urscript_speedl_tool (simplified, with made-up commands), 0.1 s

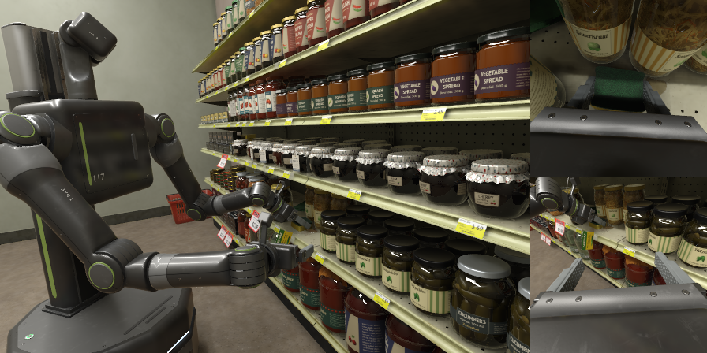R 30 321 774, 41 21 89, 91 0 -42, 110. L 107 393 1173, 69 66 29, 38 1 -92, 69. Camera 411, -1 17 98, 100 8 0

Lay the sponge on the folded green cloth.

right: speedl(in_tool([0.002, -0.001, 0.003, 0.00, 0.00, 0.00]), a=5)
right: rq_move(0)
left: speedl(in_tool([-0.007, 0.057, -0.004, 0.00, 0.00, 0.00]), a=5)
left: rq_move(97)
